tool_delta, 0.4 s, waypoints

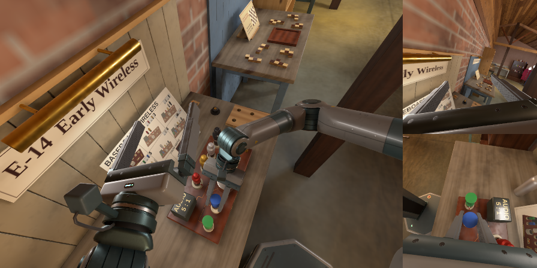R -1 684 190, -23 87 -44, -88 0 47, 36. L -95 283 245, 10 7 99, 91 -40 -7, 128. Base. Camera 800, -6 81 59, 100 7 0

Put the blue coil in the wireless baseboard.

R493500513500500500490 L500500500500500500500
